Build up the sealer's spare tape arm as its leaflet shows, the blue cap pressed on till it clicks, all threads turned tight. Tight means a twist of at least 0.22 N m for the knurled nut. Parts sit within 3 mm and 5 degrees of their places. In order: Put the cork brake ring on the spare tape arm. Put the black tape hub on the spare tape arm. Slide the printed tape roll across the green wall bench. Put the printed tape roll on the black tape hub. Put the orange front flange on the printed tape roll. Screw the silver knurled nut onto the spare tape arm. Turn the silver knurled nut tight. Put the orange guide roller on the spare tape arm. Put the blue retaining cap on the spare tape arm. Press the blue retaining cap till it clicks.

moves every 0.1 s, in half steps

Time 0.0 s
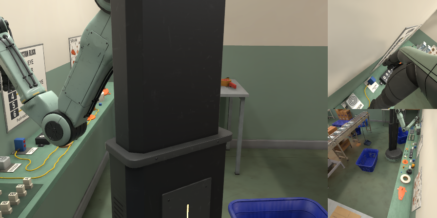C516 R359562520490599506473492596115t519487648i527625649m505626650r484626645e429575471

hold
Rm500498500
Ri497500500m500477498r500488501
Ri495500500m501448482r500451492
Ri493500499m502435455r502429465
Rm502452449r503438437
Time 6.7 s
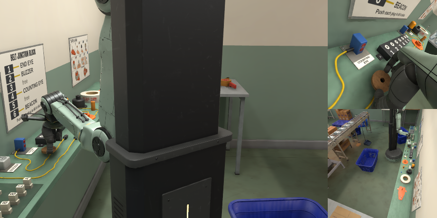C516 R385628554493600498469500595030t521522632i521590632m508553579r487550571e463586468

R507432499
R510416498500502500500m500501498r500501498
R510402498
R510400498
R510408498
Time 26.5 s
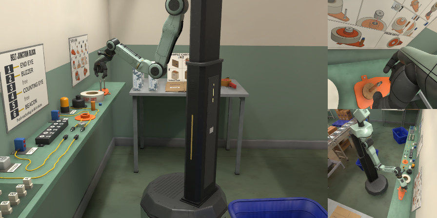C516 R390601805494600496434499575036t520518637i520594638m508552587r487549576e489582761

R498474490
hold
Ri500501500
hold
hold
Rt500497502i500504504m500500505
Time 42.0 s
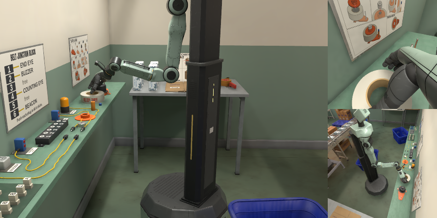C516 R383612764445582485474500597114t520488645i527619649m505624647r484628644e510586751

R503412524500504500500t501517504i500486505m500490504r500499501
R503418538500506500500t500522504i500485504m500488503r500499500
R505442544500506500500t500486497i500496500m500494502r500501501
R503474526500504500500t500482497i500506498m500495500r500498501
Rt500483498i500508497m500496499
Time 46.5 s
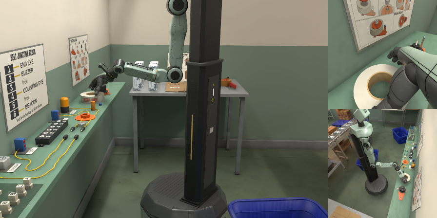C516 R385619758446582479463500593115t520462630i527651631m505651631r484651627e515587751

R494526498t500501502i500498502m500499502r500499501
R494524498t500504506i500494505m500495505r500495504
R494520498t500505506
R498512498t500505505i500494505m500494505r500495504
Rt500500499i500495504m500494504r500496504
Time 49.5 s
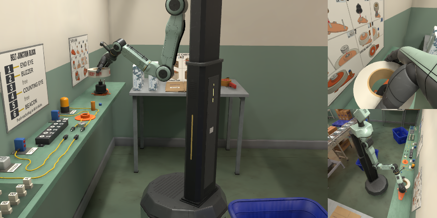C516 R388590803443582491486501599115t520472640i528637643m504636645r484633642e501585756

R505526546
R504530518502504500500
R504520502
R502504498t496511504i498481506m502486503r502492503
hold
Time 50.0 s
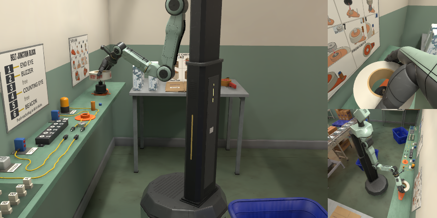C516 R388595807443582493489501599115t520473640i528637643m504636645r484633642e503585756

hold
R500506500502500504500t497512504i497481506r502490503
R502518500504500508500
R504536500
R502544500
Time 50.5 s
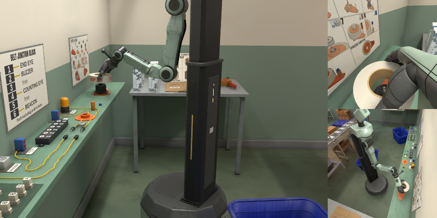C516 R388601807440580494489499599115t520472640i527637643m505636645r484633642e506586755

R502540500
R502528500
R502522500t497512504m502485503r502489503
R502522498
R502532498
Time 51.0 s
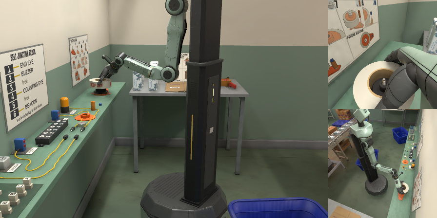C516 R388610807440580495489498599115t521472640i527637643m505635645r484632642e509586754

R502542500
R502536500
R502520500
R502506500
R502500500
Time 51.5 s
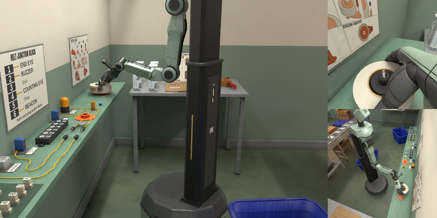C516 R388618807440580495489498599115t521472640i527637643m505635645r484632643e510586754

hold
hold
R500502500t497507503i498491503m501492501r501494502
Rt499500500i500500501m500500501r500500501
Rt500499500i500501500m500501500r500501500
R500500500t499499499i500500499m500501499r500501499
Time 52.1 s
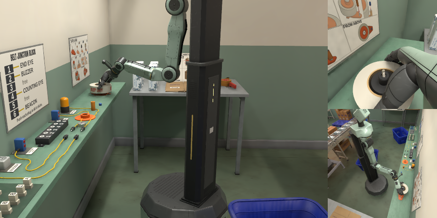C516 R388618807440580495489498599115t523471640i528640642m504638645r484634642e510586754

Ri499499499
R500498500t501499499i499500499m500500499r500501499
R508478500t499496496i499505496m500504496r500504497
R516456502t496493494i499508493m501506493r501512490
R522434503t496493492i500509491m501510490r501509492
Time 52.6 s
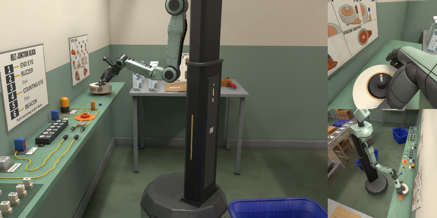C516 R390611808440580495489498599115t521464634i527645636m505642639r484642636e511587754

R524424499t498495493i500508493m501510491r500511490
R516434494t500499496r500508493
R508454492t500500499
R502478494
hold
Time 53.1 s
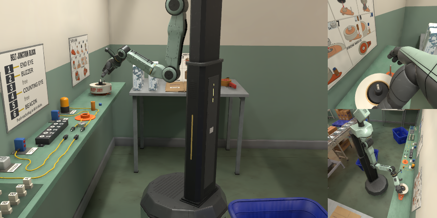C516 R394598806440580495489498599115t519461630i527651631m505651632r484652627e511587754

R498498500
hold
R500500500i500499500
Rt501503503i499496504m500491503r500498501
Rt503509509i496489510m499460506r499477508
Rt500517514i494481514m501418486r500424500
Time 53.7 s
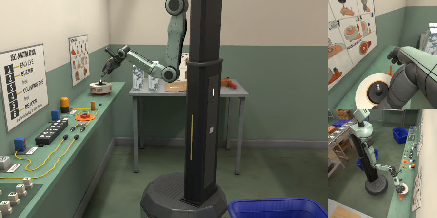C516 R394598806440580495489498599115t520464633i526647635m505638635r484646629e511586754

Rt500520514i494480513m502418465r501407471
Rt501516510i496483509m503445457r503426445
Rt502510505i498491504
Rt499505502
Rm500498493r501498494
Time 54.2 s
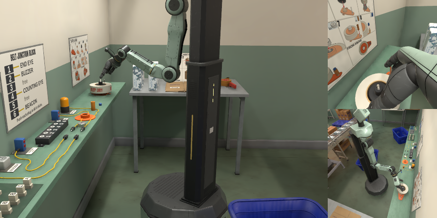C516 R394598806440580495489499599084t521486647i519625648m508554594r486549582e511586754

R500496498t498501500
R500480490r500500499
R501466476500496500500t500503501i500498501
R501478446498490500500t500507501i500495501
R502500416498486500500t500510501i500492501
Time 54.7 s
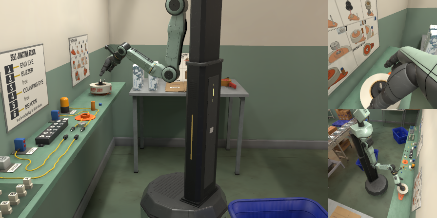C516 R394593800440580492486499599078t520490649i520622649m508553589r486549580e511587753

R503514398500484500500t500511500i500491501
R503520394500482498500t500510500i500490500
R501520394498482498500t500510500i500490500
R501520394498482500500t500511500i500489500
R503522392498482500500t500512500i500489500
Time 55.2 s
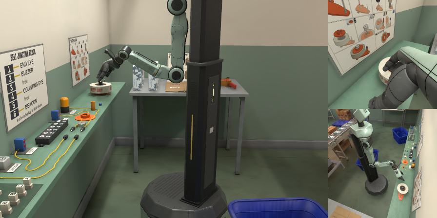C516 R394598771443580483471499596054t520507649i520606650m508553589r486549580e519587751

R503520392498482498500t500501500i500498500
R501520394500482498500t500507500i501492500m500499499r500500499
R501522394498480498500t500499500i500499500m500499500r500499500
R501522392498480500500t500504500i500495500r500499500
R501520392498482500500t500505500i500494500r501500500
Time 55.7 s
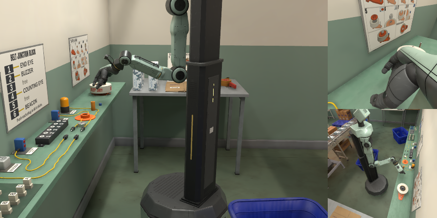C516 R395603741447581475455499589043t520513649i520598650m508552589r486548580e521587752

R503520394498482498500t500515499i501484499m500500497r500501497
R503520394498480498500t500501500i499500500m500501500r500501500
R501520392498480498500i499505500
R501520392498482498500
R501518392498482498500m500500501
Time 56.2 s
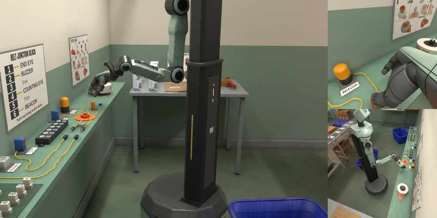C516 R396609711453581466441500581038t520517649i519596650m508553589r487549579e516587750

R501518392500482500500
R501520392500480500500
R501520394498480498500
R499518400498482498500
R498518410498484498500
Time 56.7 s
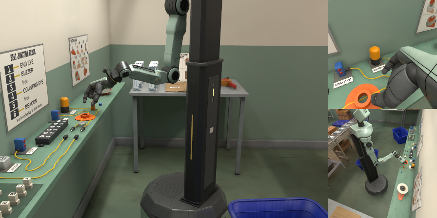C516 R397614681459582459429500570039t520516649i519596650m508553589r487549580e507586742

R498524436
R495528464500494500500
R496518486
R500506498
hold
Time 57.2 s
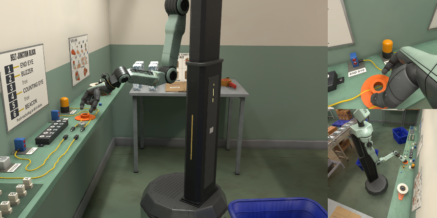C516 R396619671462582457425500566039t520516649i519596650m508553589r487549580e504585738

hold
R496516498
R492532494t499503500i500498500
R492534494t499506500i500495500
R492526494
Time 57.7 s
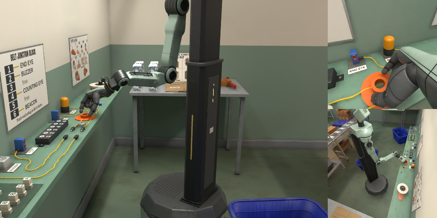C516 R395625670462582457425500566036t519518649i519595650m508553589r487549580e504585737

R496514498t500505500i500495500
R500504500t500504500i500495500
Rt500504500i500495500
Rt500504500i500495500
Rt501504500i500498500
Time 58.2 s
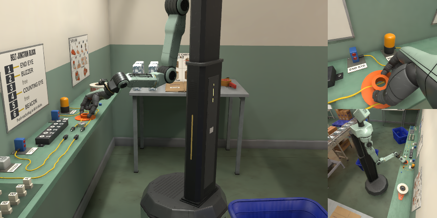C516 R395626670462582457425500566027t519524649i519589650m508552589r487549580e503585737

Rt501503499i501496499
Rt501508498i501491498m500500497r500500497
Rt501514497i502485497m500500496
R500496500t501515497i502485497r500500496
R500478500m500500496r500500497
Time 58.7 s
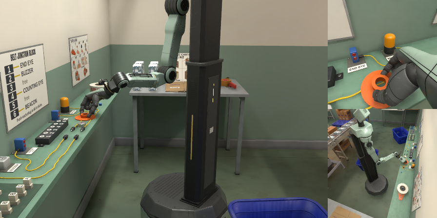C516 R395626670462582457425500566025t519525648i520587649m508553586r487549576e503585737

R500454502500502500500t501515497m500500496r500500497
R500430514r500500497
R501418532500504500500m500500496r500500497
R501428558500510500500m500500496r500501497
R498444580500512500500
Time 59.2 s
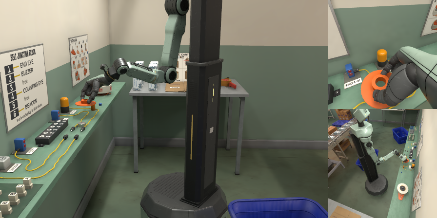C516 R394607679460582459429500570025t519526648i520587650m508553579r487549571e504585738

R498466594500514500500m500500497r500501497
R497480602500516500500
R497488604500518500500m500501498r500501497
R499488602500518500500
R499488602502516500500
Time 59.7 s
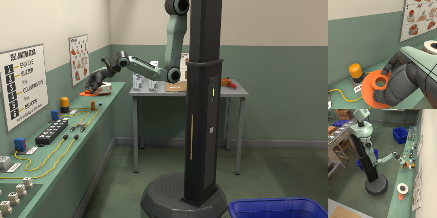C516 R394602707454582464440501580025t519526648i520587650m508554576r487551568e510586746

R497488602502516500500
R497488602502518500500
R499488602502518500500
R499488602502516500500
R497488602500516502500
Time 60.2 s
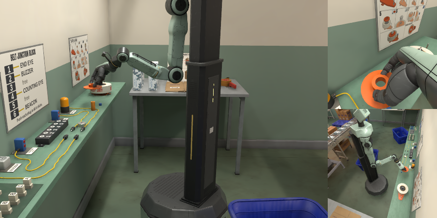C516 R393598736450582472452501588025t519526648i520587650m508554576r487551567e515587750

R497488602500518500500
R497488604502518500500
R497488602502518500500
R497488602502518500500
R497486602502516500500
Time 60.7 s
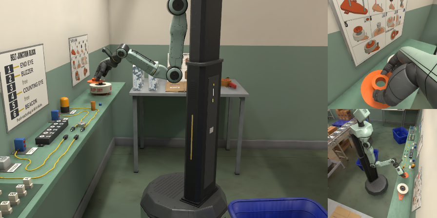C516 R392595762447582479465501594025t519526648i520587650m508554576r487551567e515587751

R497486602502516500500
R497486602502518502500
R497488602502518502500
R497488602502518500500
R497490600502518500500
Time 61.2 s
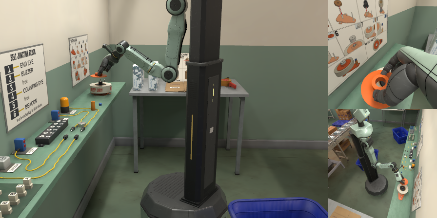C516 R392592791444582487480501598025t519526648i520587650m508554576r487551567e509586753

R496504592502516500500
R496520576502512500500
R499534546502508500500
R500536518
R500522504
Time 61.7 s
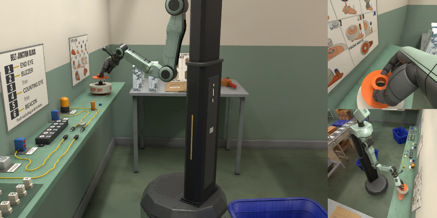C516 R391598808443582493488501599025t519526648i520587650m508554576r487551567e506586756

R500508500500502500500
hold
hold
R498510498500500498500
R498522498
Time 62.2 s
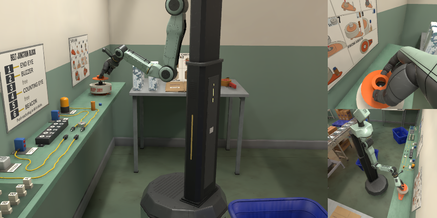C516 R391600807443582493489501599025t519526648i520587650m508554576r487551567e506586755

R498528498500500498500
R500528500
R500526500
R502526500
R500522500
